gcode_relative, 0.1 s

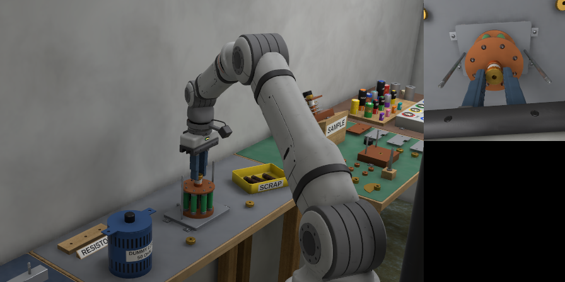R 553 -460 925, 0 0 -100, 17 99 0, 23. Camera -109 852 1603, 40 -84 -37, -90 -44 4

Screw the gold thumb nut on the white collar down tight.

G91 G1 X0.0 Y0.0 Z0.0 A0.0 B0.0 C0.0 S35.4
